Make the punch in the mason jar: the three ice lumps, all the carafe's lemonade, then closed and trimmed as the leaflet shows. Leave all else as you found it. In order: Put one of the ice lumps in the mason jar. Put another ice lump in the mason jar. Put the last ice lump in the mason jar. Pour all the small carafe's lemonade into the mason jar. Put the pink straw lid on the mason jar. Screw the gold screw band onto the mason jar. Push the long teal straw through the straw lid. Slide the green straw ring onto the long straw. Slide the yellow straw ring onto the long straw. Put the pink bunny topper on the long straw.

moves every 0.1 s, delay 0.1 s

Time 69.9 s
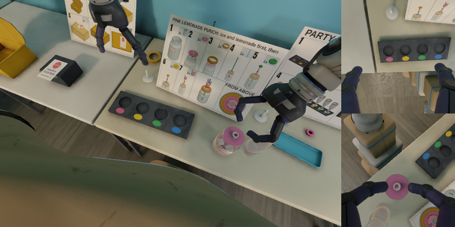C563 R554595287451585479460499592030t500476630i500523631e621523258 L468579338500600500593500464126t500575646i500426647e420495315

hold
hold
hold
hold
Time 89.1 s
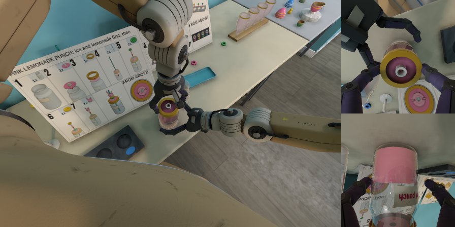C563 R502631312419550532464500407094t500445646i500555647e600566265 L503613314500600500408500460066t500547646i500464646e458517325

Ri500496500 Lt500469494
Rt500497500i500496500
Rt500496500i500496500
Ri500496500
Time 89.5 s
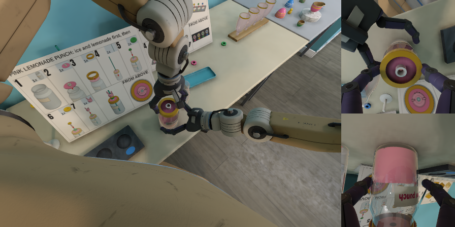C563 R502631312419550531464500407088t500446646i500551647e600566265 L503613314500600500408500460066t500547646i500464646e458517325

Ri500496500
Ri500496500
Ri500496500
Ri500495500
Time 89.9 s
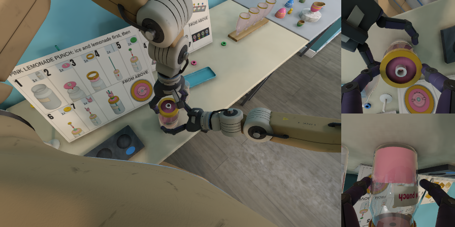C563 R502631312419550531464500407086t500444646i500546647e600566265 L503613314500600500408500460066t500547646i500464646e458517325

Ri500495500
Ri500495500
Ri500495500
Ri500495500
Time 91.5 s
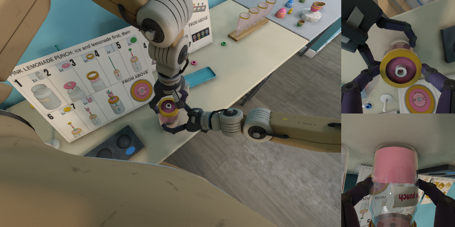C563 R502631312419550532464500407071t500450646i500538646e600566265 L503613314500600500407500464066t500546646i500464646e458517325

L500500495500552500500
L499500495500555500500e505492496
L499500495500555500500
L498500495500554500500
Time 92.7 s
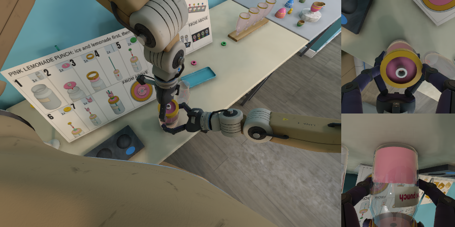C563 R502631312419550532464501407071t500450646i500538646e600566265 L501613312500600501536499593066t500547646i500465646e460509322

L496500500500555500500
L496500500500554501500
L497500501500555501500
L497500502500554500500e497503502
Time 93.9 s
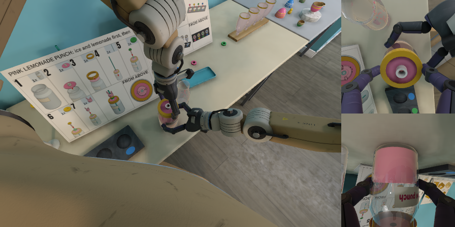C563 R502631312419550532464500407071t500450646i500538646e600566265 L501613315500600500540500408066t500547646i500465646e460506321

L502500500501554500500
L501500499500552501500
L501500499500535501500
L500500499500514500500
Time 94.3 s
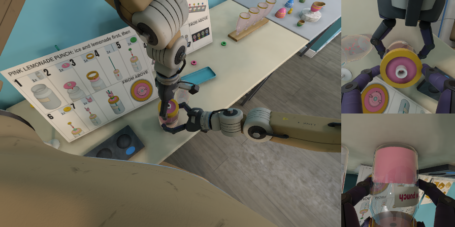C563 R502631312419550532464500407071t500450646i500538646e600566265 L502614315500600500467500405066t500547646i500464646e463504319

hold
hold
L499499500t500475497i500534490
Lt500490500i500514498
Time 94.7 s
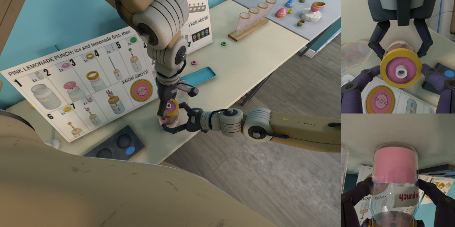C563 R502631312420550532464500407071t500450646i500538646e600566265 L503614315500600500462500408066t500547646i500464646e463504319

Lt500501500i500499500
L498499499t500503500i500497500
Lt500504500i500496500
L499499499500496500500t500508500i500486500
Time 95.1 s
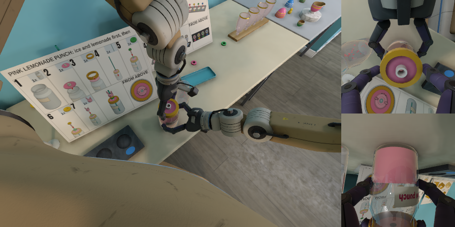C563 R502631312419550532464500407071t500450646i500538646e600566265 L502614315500600500462500407072t500550646i500461646e463504319

L499499499500479500500t500506500i500486500
L498499499500459500500t500499500i500491500
L497500499500449500500e497506504
L496500499500447500500t500496500
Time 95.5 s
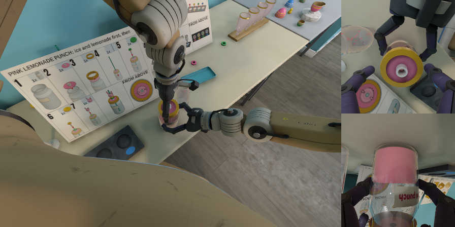C563 R502631312419550531464500407071t500450646i500538646e600566265 L502614315500600500500500400088t500554646i500449646e462505320

L496499498501446500500
L497498497500447500500
L497498497500446500500
L498499497500446500500
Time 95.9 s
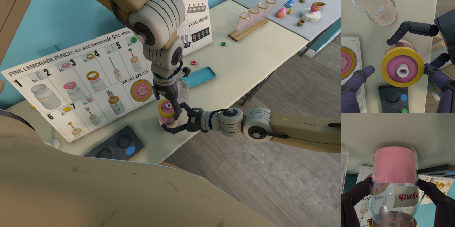C563 R502631312419550531464500407071t500450646i500538646e600566265 L500614314500600500570500429086t500552646i500449646e459508322

L498499496500447500500t500498500
L499499496500446500500t500498501e498506503
L499499496500446500500e499505502
L500499495500447500500t500497501
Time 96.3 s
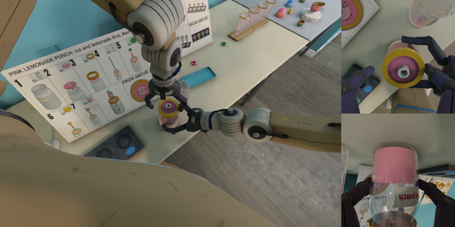C563 R502632312419550531464500407071t500450646i500538646e600566265 L500614313500600500600500499087t500552646i500449646e457511324

L500499496500447500500t500497500
L501499496500447500500t500497500
L501499496500447500500
L502499496500447500500t500497500e502506501
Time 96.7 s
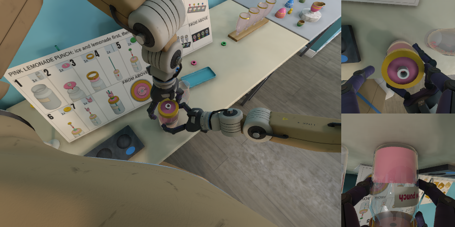C563 R502631312419550531464500407071t500450646i500538646e600566265 L500614312501600500572499569086t500552646i500449646e457514325

L502499497500447500500e502505501
L503498498500446500500
L503498499500446500500
L503499499500447500500
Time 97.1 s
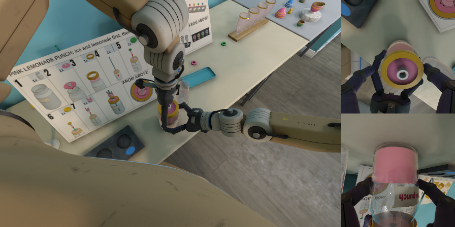C563 R502632312419550531464500407071t500450646i500538646e600566265 L501614311500600501503499600085t500551646i500449646e457517325

L503499499500447500500
L503499500500446500500e500506502
L503499501500446499500
L502499501500447500500t500499499e501500500
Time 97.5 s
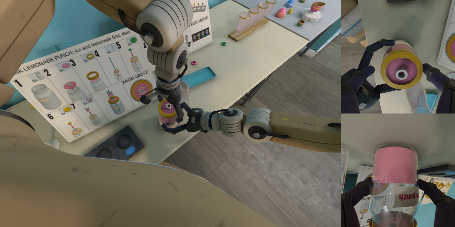C563 R502631312419550531464500407071t500450646i500538646e600566265 L503614312500600501433500574084t500550646i500449646e458520326

L501499501500446500500e502497499
L501498502500446500500t500501500
L500498502500446499500
L500499502500450499500e498503501
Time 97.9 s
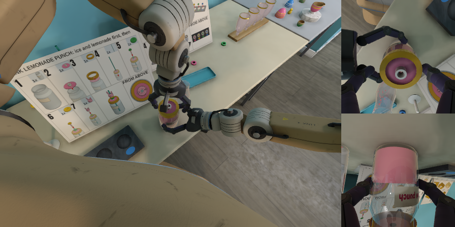C563 R502632312419550532464500407071t500450646i500538646e600566265 L503614313500600500400500505084t500550646i500449646e458520326

L500499501500468500500t500501500
hold
hold
hold
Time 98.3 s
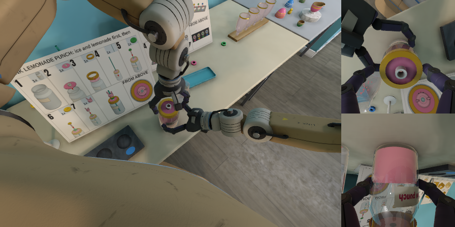C563 R502632312419550531464500407071t500450646i500538646e600566265 L503614313500600500405500468085t500551646i500449646e458521326

hold
hold
L499499499
hold
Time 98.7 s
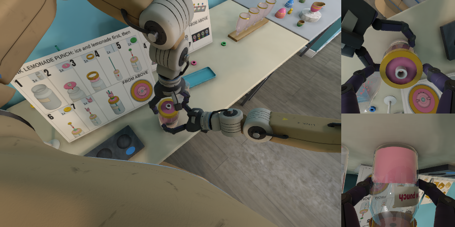C563 R502632312419550531464500407071t500450646i500538646e600566265 L503614313500600500405500468085t500551646i500449646e458521326

L499499498
hold
hold
Rt500534495i500454482 Lt500495500i500505500
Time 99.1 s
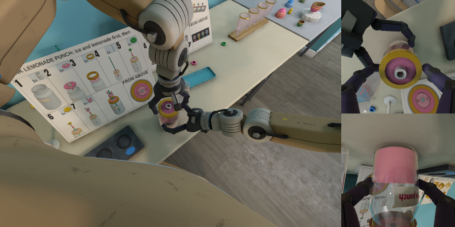C563 R502632312419550531464500407071t500450646i500538646e600566265 L503614313500600500405500468085t500551646i500449646e457521326

Rt500536494i500452481
Ri500451480 Li500505500
Lt500502500i500505500
Ri500452481 Li500505500
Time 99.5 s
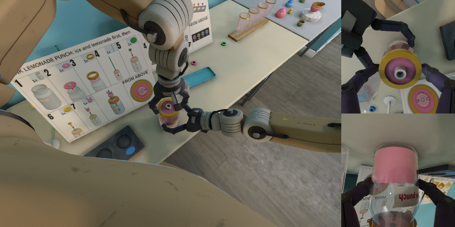C563 R502632312419550531464500407071t500450646i500538646e600566265 L503614313500600500405500468077t500548646i500454646e457521326

Li500505500
Li500505500
Li500505500
Li500505500
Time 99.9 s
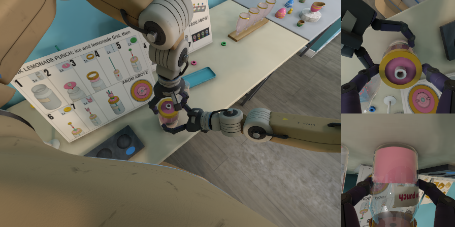C563 R502632312419550531464500407071t500450646i500538646e600566265 L503614313500600500405500468074t500550646i500460646e457521326

Li500505500
Lt500494500i500505499
Lt500484499i500520496
Lt500472496i500536489
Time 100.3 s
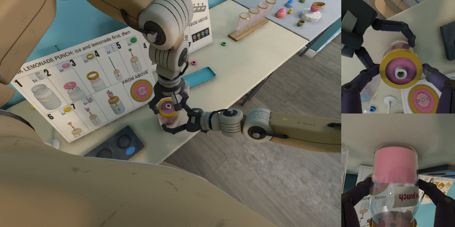C563 R502632312419550531464500407071t500450646i500538646e600566265 L503614313500600500405500468069t500548646i500462646e457521326

Lt500465493i500546482
hold
Lt500465492i500548481
hold
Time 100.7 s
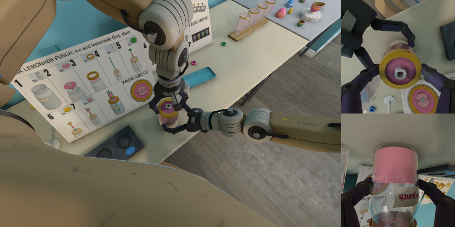C563 R502632312419550531464500407071t500450646i500538646e600566265 L503614313500600500405500468066t500545646i500463646e457521326

hold
L500498499500503500500
L500498498500521500500
L500498496500542500500e502492498
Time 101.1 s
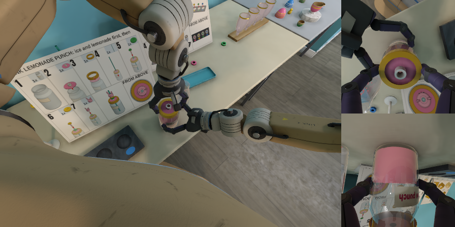C563 R502632312419550532464500407071t500450646i500538646e600566265 L503614313500600500404500473066t500545646i500463646e457521326

L499498495500552500500e503490497
L499498495500553500500e503492497
L499499496500554500500e502493498
L498499496500554500500
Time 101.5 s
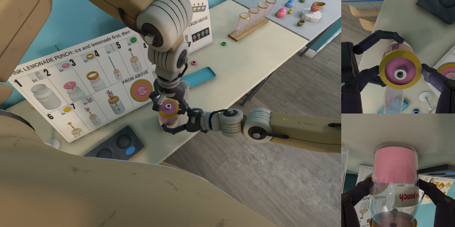C563 R502631312420550532464501407071t500450646i500538646e600566265 L503614312500600500411500545066t500545646i500463646e458518325

L497499495500554500500
L497499496500554500500
L497499496500554500500e502493497
L496498497500554500500e500490497
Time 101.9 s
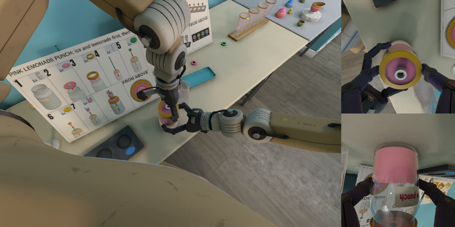C563 R502631312420550532464501407071t500451645i500538646e600566265 L502615311500600500468500595066t500546646i500463646e459515325

L496499498500555500500
L496499498500554501500
L496499499500554501500
L496499499500553500500
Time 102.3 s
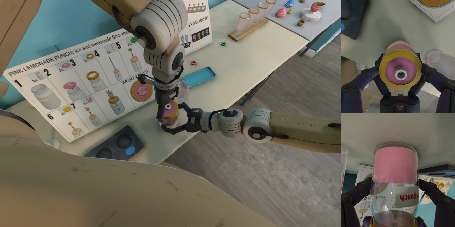C563 R502631312419550532464501407071t500451645i500538647e600566265 L501615312500600501546499589066t500546646i500464646e459512323

L496499500500553500500e500492497
L496499501500554501500
L497498501500554501500
L497499502500555501500
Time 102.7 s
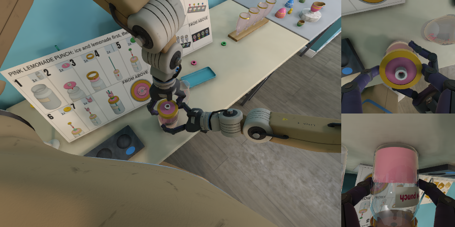C563 R502631312419550532464501407071t500451646i500538647e600566265 L500615312501600501595499531066t500546646i500464646e459509322

L498499502500553501500e504493496
L498499502500552501500e503497498
R502499500 L499499501500545501500e499503502
L499499501500534501500
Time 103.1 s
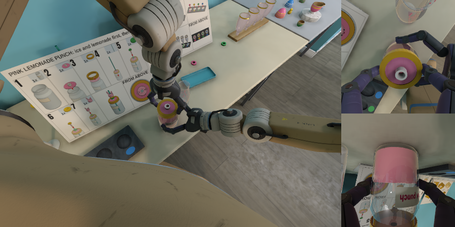C563 R502631312419550532464501407071t500451645i500538647e600566265 L500615314501600500591499458066t500546646i500464646e460507321

L499499501501530501500
L499498500501529501500
L499498500501529501500
L500499500500528500500
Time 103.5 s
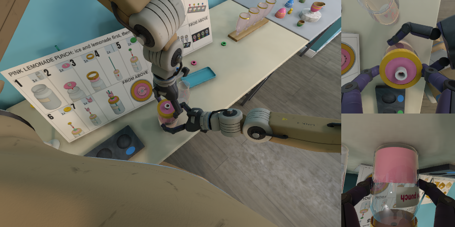C563 R502631312420550532463501407071t500451645i500539647e600566265 L500615314500600500564500423066t500546646i500464646e460507321

L499499500500519500500
Le500503501
R500499497500497500500
hold
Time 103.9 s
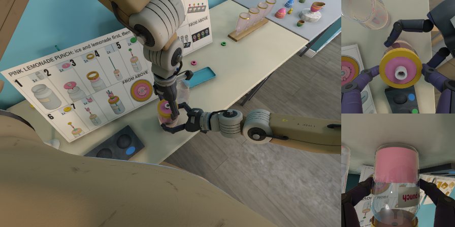C563 R502631313420550534460500408071t500452645i500540647e600567265 L501615314501600500549499413066t500546646i500464646e460507321

Lt500470495i500540487
Lt500475498i500535491
Lt500495503i500512502
Lt500515504i500480505
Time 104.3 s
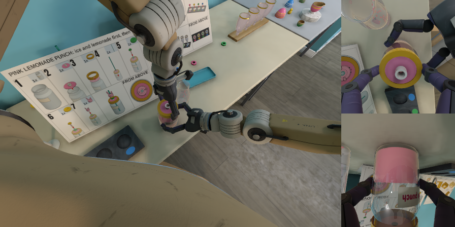C563 R502631313420550534460500408071t500452645i500540647e600567265 L501615314501600500549499413067t500547646i500464647e460507321

Ri500449478 L499499499t500525500i500467501
Lt500521499i500468498
Li500477495
Ri500450479 Lt500506498
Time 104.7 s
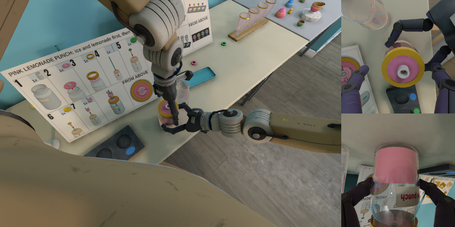C563 R502632312420550532463500407071t500452645i500539647e600567265 L500615314500600500547500412120t500571648i500434649e460507321

Lt500505498
Rt500526497i500461488 Lt500497499i500504499
Rt500509500i500486498 L500496499t500488500i500511500
R501498499t500499500i500501500 L500492499t500487500i500511500
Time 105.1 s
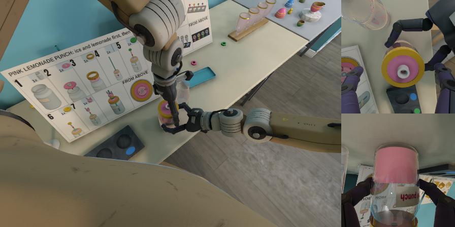C563 R502632312419550532463500407072t500451645i500539647e600566265 L500615314500600500546500411126t500572646i500430647e460507321

Rt500497500i500503500 L500484499t500490499i500511499
Rt500495500i500504500 L500478499t500493499i500510499
Rt500487500i500518500 L499472498t500495500i500511500
R501499499t500490500i500517499 L499469499t500495500i500512500
